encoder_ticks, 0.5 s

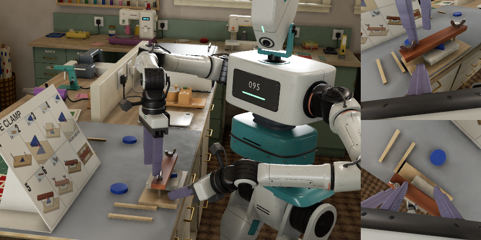R joints 102 12 -94 75 -78 91 79, 507 -29 119, 0 1 -100, -28 -96 -1, 71. L joints 68 56 -81 106 -66 34 -47, 496 61 62, 24 -82 -52, -96 -28 -1, 0. Torso joints 356. Base. Camera 1239 1057 732, -57 -75 -34, -80 60 3
3213,2187,976,2899,1162,3086,2942,71,2823,2688,1123,3255,1299,2434,1516,0,356,0,0,2048

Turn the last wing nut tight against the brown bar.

3207,2086,980,2786,1166,3095,2927,71,2824,2684,1116,3251,1291,2439,1522,0,355,0,0,2048
